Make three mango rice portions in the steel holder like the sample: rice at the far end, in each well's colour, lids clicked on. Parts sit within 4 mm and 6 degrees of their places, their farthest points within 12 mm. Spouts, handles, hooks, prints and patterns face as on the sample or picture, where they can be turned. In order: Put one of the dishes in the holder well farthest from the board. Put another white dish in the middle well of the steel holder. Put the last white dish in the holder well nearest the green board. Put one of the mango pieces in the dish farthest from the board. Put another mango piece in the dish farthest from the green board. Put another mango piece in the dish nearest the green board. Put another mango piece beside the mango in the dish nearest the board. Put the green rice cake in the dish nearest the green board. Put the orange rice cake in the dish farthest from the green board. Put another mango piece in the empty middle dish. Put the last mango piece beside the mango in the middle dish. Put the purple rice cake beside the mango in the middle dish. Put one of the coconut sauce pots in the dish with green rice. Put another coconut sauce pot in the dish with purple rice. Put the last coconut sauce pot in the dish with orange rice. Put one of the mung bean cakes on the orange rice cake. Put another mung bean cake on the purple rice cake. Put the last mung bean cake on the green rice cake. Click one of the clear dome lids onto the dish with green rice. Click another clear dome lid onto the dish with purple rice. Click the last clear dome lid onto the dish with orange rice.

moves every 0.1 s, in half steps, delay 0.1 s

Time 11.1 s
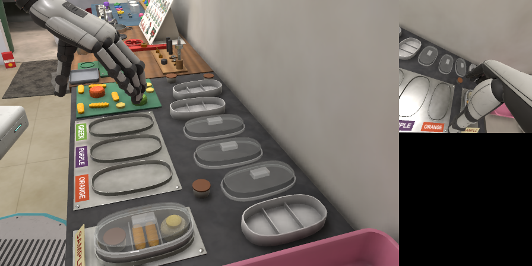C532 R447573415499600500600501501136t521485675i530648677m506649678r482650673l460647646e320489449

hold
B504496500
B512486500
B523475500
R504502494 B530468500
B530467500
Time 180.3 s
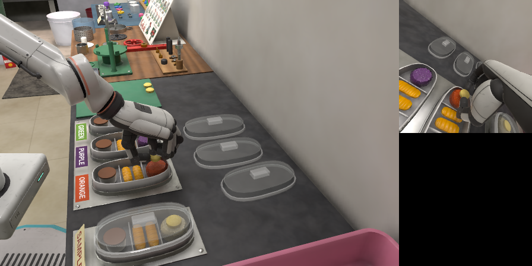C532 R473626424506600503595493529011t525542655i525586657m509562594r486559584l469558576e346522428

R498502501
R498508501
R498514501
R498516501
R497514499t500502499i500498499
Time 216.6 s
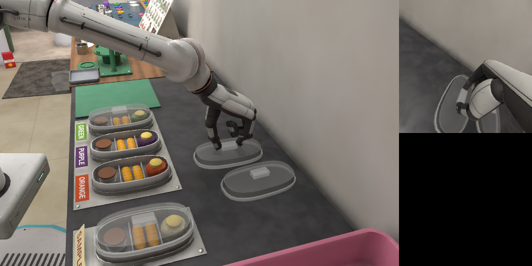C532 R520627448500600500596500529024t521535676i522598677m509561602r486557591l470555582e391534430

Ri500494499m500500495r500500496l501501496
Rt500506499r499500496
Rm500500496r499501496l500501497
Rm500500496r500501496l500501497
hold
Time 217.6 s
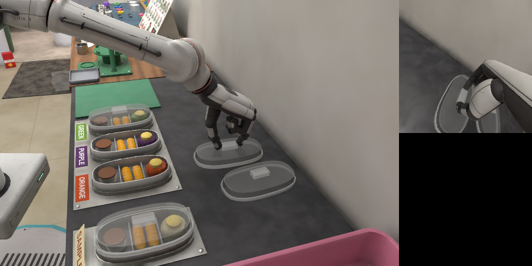C532 R520627448500600500596500529024t521535676i521599677m509563590r486558581l469558573e390534430

R497456499
R494450500r500502499
R470440502
R441436503
R413454504
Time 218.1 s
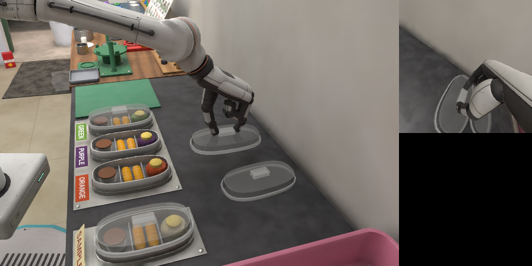C532 R516614448500600500596500529025t521535676i521599677m509564589r486561580l469559573e386531429

R396480507
R390496507
R389500505
R389500505
R388500506
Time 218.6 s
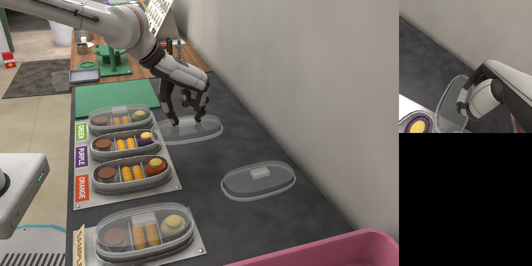C532 R485609450502600500596499529025t521535676i521599677m509564589r486561580l469559573e353523428

R388500506
R389502505
R389506505
R394512506
R415518505
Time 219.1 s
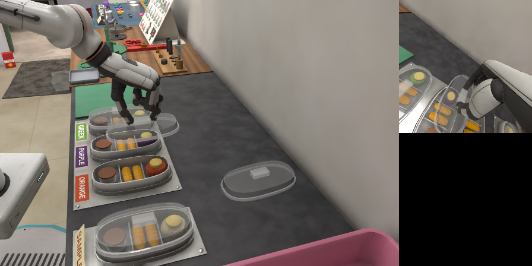C532 R458610452502600500596498529025t521535676i521599677m509564589r486561580l469559573e329524426

R442524503
R472518501
hold
R500500500
hold
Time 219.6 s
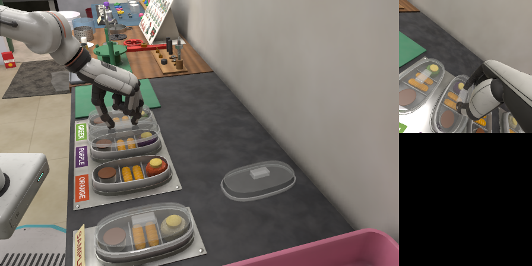C532 R447614453500600500596500529025t521535676i521599677m509564589r486561580l469559573e316528424

hold
hold
hold
R502502499
hold
R499500498
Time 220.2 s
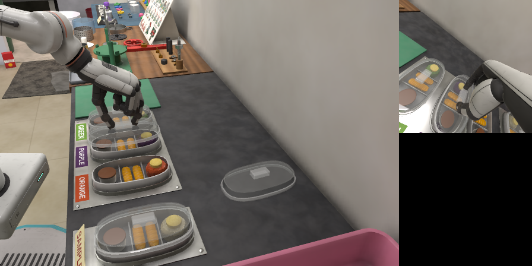C532 R447614453500600500596500529025t521535676i521599677m509564589r486561580l469559573e317527424

Rt499506499
hold
R500502500
R500506500
R500510500
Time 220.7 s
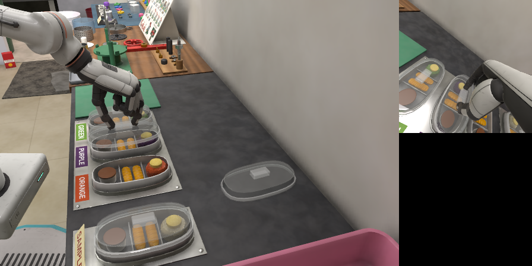C532 R447614453500600500596500529025t520535676i521599677m509564589r486561580l469559573e317527424

R500510500
R500510500
R499510498
R499510498
R499510498
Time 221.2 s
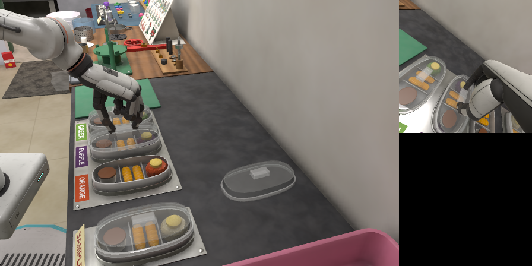C532 R447618453500600500596500529025t520535676i521599677m509564589r486561580l469559573e318527424

R500510500
R502510499
R500510500
R500500500
hold
R499500498
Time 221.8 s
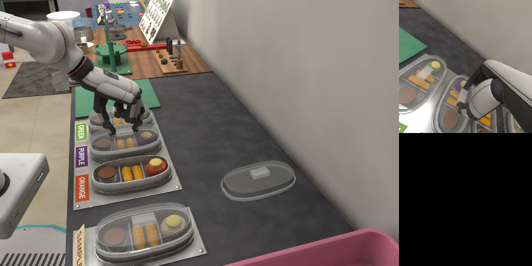C532 R447619453500600500596500529025t520535676i521598677m509564589r486561580l469559573e319527424

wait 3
R500504500
R500510500
R499514498
R499520498
R499524498
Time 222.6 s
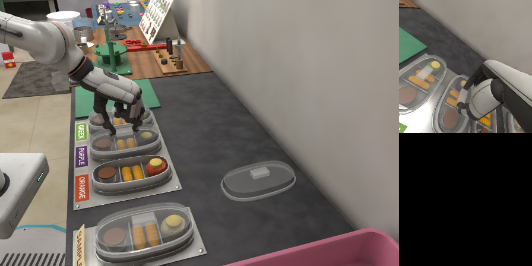C532 R447619453500600500596500529025t520535676i521598677m509564589r486561580l469559573e319527424

R499528498t502507499
hold
R497528499
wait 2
R497516499
R497506499t501505500i501496500
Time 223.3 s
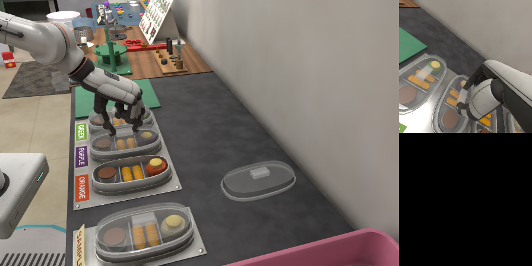C532 R448620453499600500596501529025t520535676i521598677m509564589r486561580l469559573e320527424

R497500499t500502500i500499500
R498496501t500499500i500500499
R498496501t500498500i500501500
Rt500497500i500501500
Rt500497500i500502500
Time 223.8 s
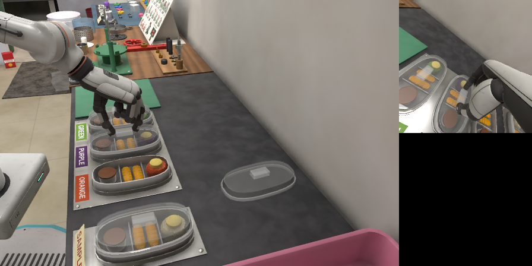C532 R447619453500600500596500529027t520533676i521600677m509564589r486561580l469559573e318527424

Rt500496500i500503500
Rt500496500m500500501r500500501l500500501
Ri500503500m500499507r500500504l501498505
Rt501498500i500503500m500499508r500499506l500498504
Rt501498500m500500508r500497509l501497508
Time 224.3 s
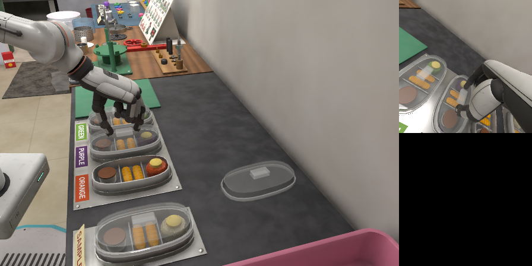C532 R447619453500600500596500529034t520528676i521604677m509563593r486561582l469558575e318527424

R501496497m500500508r500499505
R499484498m500499507l501499506
R506472498t500498500i500503500m499498506r500500503
R530474489l501500502
R560482477500498500500l501500501
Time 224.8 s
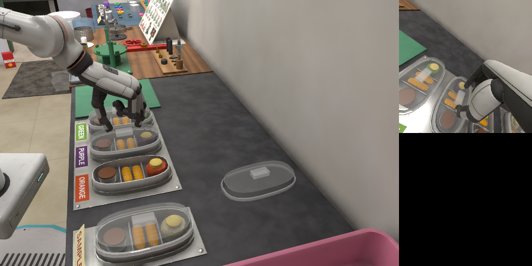C532 R448615453500600500596500529037t521526676i521607677m509562604r486559590l469555584e318527424

R584492467r500499502
R597498461500498500500
R601500462499496498500
R603500461r500499501
R600500460501498497500
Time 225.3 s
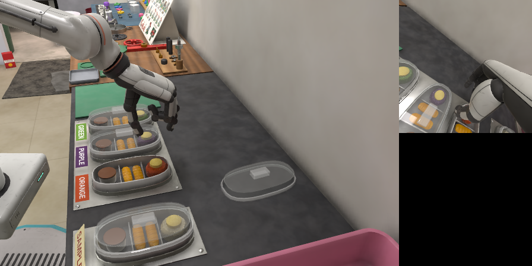C532 R473614443499600500595501532038t521525676i521608677m508561605r486558593l470555584e341523428

R602500459501498497500
R602498459
R601498462498498496500
R599498463
R599500463500498496500
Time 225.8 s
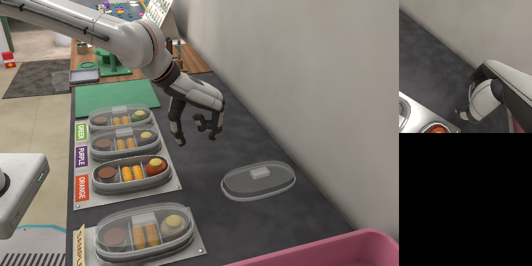C532 R501614433498600500594502534038t521525676i521608677m508561605r486557594l470555584e369525426

R600500460500496496500
R602502459
R599510463501498497500
R592522466
R572532474498498496500
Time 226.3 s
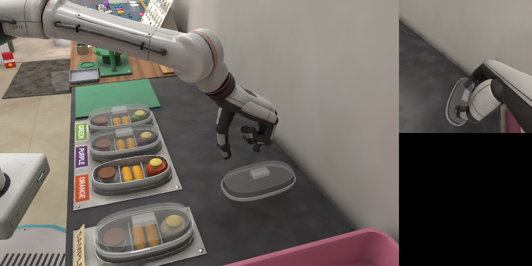C532 R531617421498600500593501537038t521525676i521608677m508561605r486557594l470555584e402542419

R545532483
R520518491
R506504498
R500496500
hold
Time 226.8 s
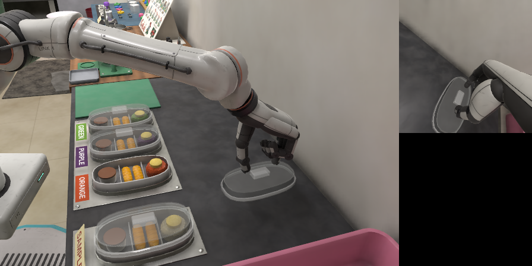C532 R538622419500600500593501538038t521525676i521608677m508561605r486557594l470555584e407547418

hold
hold
R496496502
hold
hold
hold
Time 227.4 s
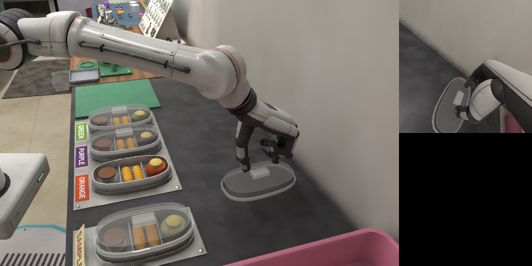C532 R538622419500600500593500538038t521525676i521608677m508561605r486557594l470555584e407547418

R497510499
R497520499
R497524499502498499500
R497518499t500503500i500498500
R497510499500500500500t500509500i500493500
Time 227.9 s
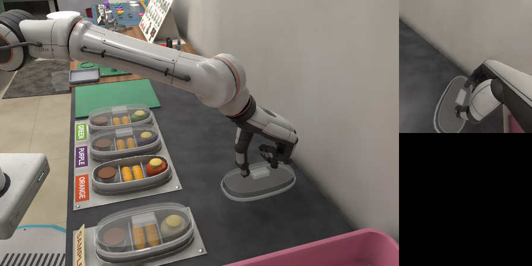C532 R538626419500600500592500539038t521526676i521608677m508561605r486557594l470555584e407547418

R498506501t500512500i500489500
Rt500511500i500489500
Rt500503500i500490500
Rt500499500i500499500
Rt501503499i501497499m500501498r500500498l500500498
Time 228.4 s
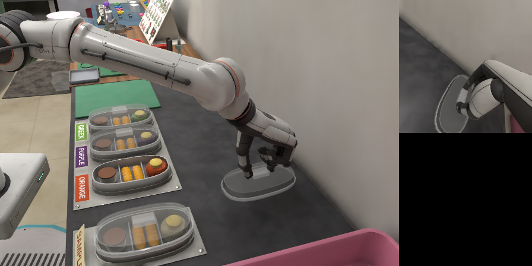C532 R538627419500600500592500538024t521535677i521599678m508561605r486557594l470555584e408548418

Rt501508499i501496499m501500495r500500496l501500496
Rr500500496
Rt501508499i500494499m500500495r500500496l501501496
Ri500493499m500500496r500500496l501501496
R499496498i500492499m500500496r500500496
R499486498m500500496r499501496l500501497
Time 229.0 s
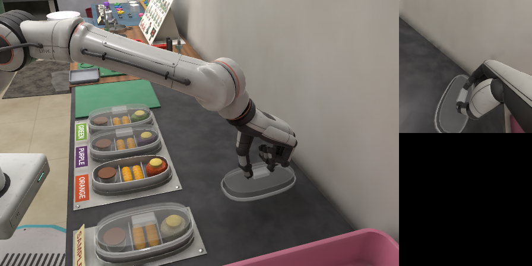C532 R538627419500600500592500538023t522536677i522599678m509562598r486557588l470556579e408548418

R497472499m500500496r499501496l500501497
R498458501m500500496r499501496l500501497
R494448500t500507498m500501496r500501497l500501497
R472438501
R446436501500502500500m500502498r500502498l500501499
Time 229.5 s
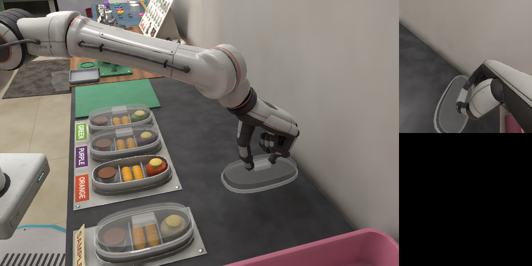C532 R537619419500600500592500538023t522536677i521599678m509562592r486558582l470558574e406547418

R418454502500504500500
R401480503
R394494501501504502500t500507499m500500499r499502499l500501499
R394498501
R393500504499502503500
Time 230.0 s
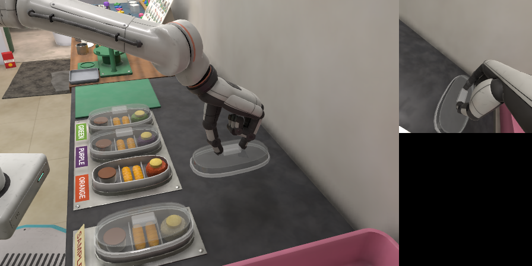C532 R516610419501600500594499535024t521536676i521599678m509564590r486560580l469559573e385531421

R393500504499502503500
R392498502500504504500
R394498501
R394500501499502503500
R392502502501502502500
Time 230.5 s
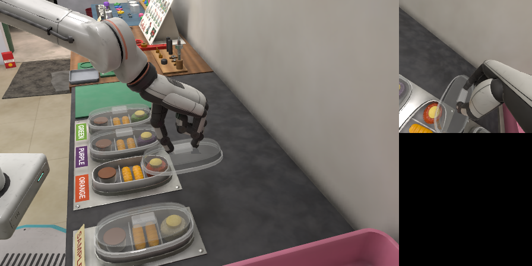C532 R484610420501600500595499532024t521536676i521599678m509564589r485561579l469560572e351523427

R394504501502502504500
R399510501500502504500
R420518501500502504500
R448522500500502504500
R474516500
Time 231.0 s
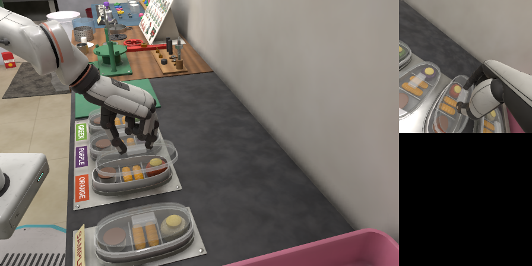C532 R460612420502600500595498530024t521536676i521599678m509564589r485561579l469560572e332524432

hold
hold
hold
hold
hold
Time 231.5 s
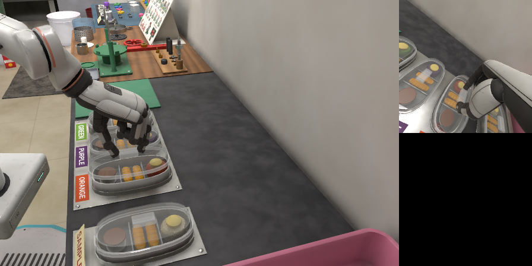C532 R457614420500600500596500529024t521536676i521599678m509564589r485561579l469560572e330524433

R500500500
R502500499
hold
R499500498
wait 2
R500502500
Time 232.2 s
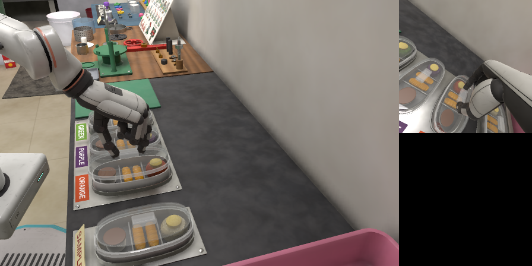C532 R457614420500600500596500529024t521536676i521599678m509564589r485561579l469560572e330524433

R500506500
R498510501
R498510501
R500510500
R500510500
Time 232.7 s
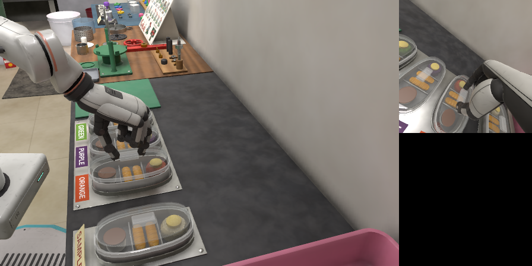C532 R457616421500600500596500529024t521536676i521599678m509564589r485561579l469560572e331524432

R500512500
R500512500
R500510500
R499508498
R497508499
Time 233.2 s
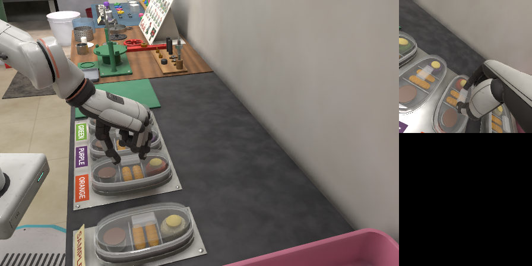C532 R457619421500600500596500529024t521536676i521599678m509564589r485561579l469560572e332524432

R500498500
R500498500
hold
hold
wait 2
R497506499
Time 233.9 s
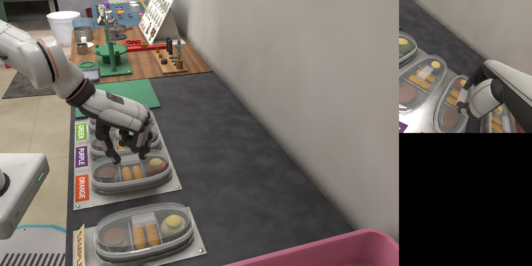C532 R457619421500600500596500529024t521536676i521599678m509564589r485561579l469560572e331524432

R497512499
R499516498
R499522498
R497526499
R497530499
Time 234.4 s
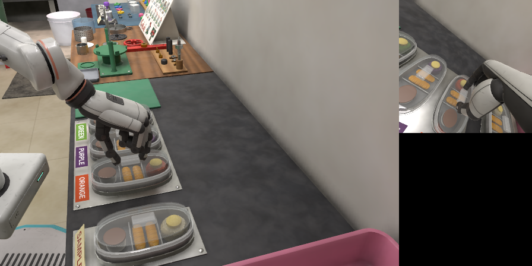C532 R457620421500600500596500529024t521536676i521599678m509564589r485561579l469560572e332524432

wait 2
R497518499
R496508500t501506499i501495499
R497502499t500502500i500498500
R498498501t500499500i501500500
R498496501t500498500i500501500
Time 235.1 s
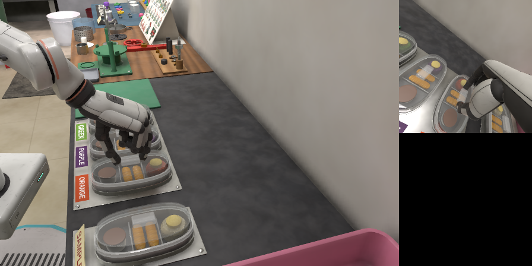C532 R457620421500600500596500529024t521536676i521599678m509564589r485561579l469560572e332524432

Rt500497500i500501500
Rt500497500i500502500
Rt500494500i500505500m500499503r500499502l500499502
Rt500494500i500505500m500499508
Rm500497510r500497508l501497507
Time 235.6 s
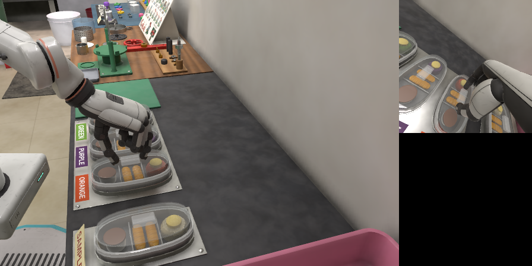C532 R457619421500600500596500529030t521532676i521603678m509563589r485561580l468560572e331524432

Ri500501500m500499510r500498506l502496506
Rm500500508l501498507
R499498498t500497501i500501500m500501506r500500503l500500504
R499484498t500492501i500507500r500500503l500501504
R500464500t500490500i500509500r500500503
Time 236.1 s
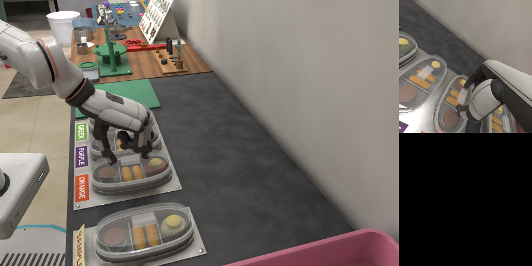C532 R457619421500600500596500529037t521526677i521607678m509562604r486558588l469556582e331524432

R500442500r500500503l501500502
R498430501r500500503
R499438498l501499501
R500456500r500499502
R500478500
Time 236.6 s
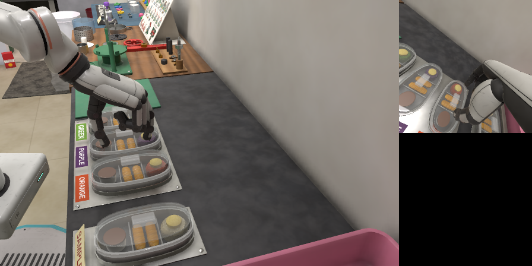C532 R457603421500600500596500529050t521517677i521615678m509562605r486558593l470556584e327525433

hold
hold
hold
hold
hold
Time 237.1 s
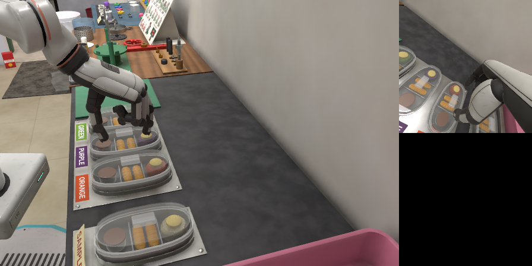C532 R457602421500600500596500529050t521517677i521615678m509562605r486557594l470555585e327525433

hold
hold
hold
hold
hold
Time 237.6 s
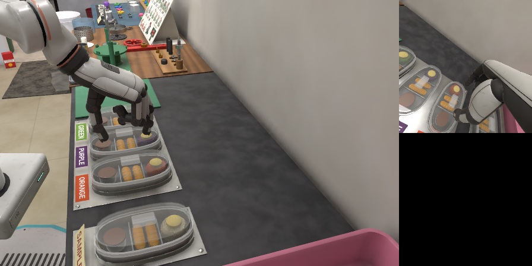C532 R457602421500600500596500529050t521517677i521615678m509562605r486557594l470555585e327525433

done
